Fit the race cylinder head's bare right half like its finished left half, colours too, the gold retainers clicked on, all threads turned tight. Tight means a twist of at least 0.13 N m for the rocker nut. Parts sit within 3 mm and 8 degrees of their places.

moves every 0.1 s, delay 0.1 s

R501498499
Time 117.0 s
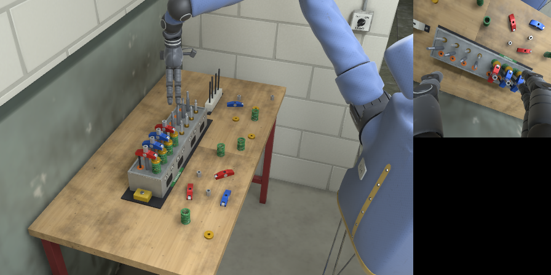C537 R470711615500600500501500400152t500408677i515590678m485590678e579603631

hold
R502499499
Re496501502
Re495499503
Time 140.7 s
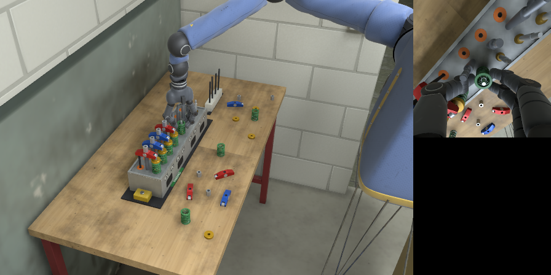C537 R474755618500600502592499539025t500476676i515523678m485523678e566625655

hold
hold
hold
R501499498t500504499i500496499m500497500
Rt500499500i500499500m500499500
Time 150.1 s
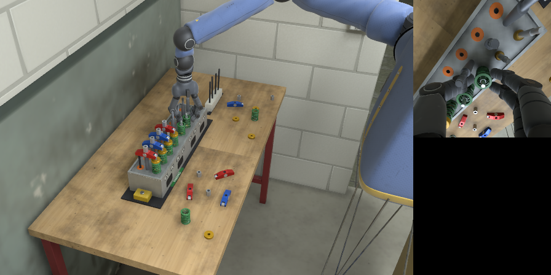C537 R479756632500600499595500532031t500472676i515526678m485526678e575627663

hold
R500493499t500496501i500504500m500504500
R500483499i500504500
R508474497
R522469495e516482512
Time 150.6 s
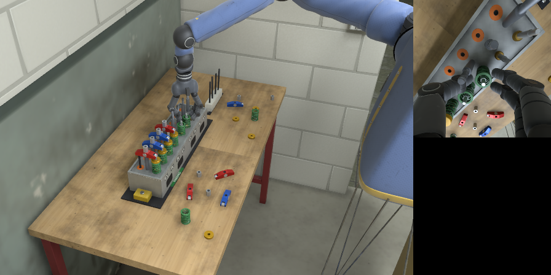C537 R478753632500600499595500532037t500469677i515529678m485529678e575625663

R535472497
R546480502
R552490508
R552497514
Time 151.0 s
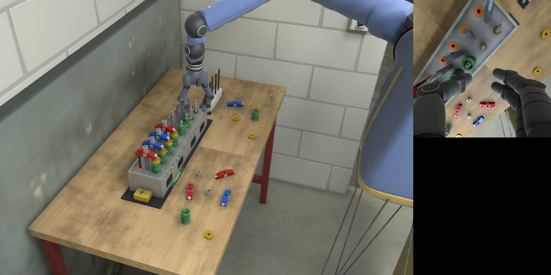C537 R492742632500600499595500532039t500468677i515530678m485530678e587618671

R550502518e541501525
R548505521e541502523
R548509523e544506523
R546511525e544509521
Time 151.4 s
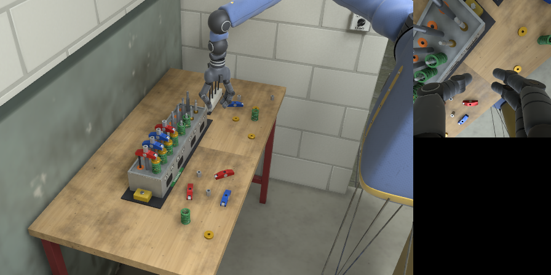C537 R514743639500600499595501532039t500468677i515530678m485530678e606618683

R545513527e542510518
R542514528e541510516
R541516529501500500500e543511515
R540518531e542512513
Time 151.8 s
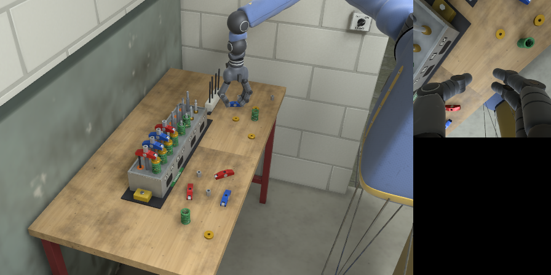C537 R531748650500600499595500532039t500468677i515531678m485530678e625621691

R538519531e540512511
R537520532e539513509
R533521533e535513507
R529522534e530513505
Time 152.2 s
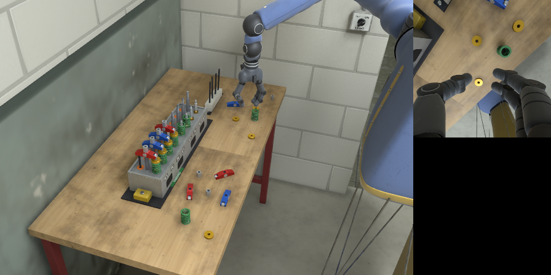C537 R548757663500600500595500532039t500468677i515531678m485530678e644626695

R520519529e520509503
R509516521501501500500
R500508511
R499502504
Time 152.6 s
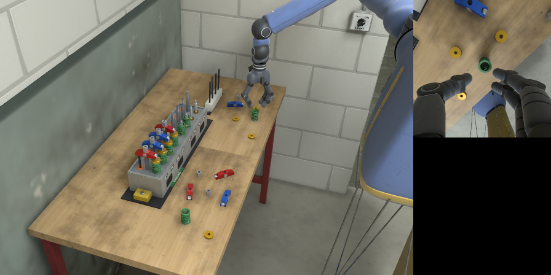C537 R559767678500600499595500532039t500468677i515531678m485530678e653630697

hold
hold
hold
R501506500
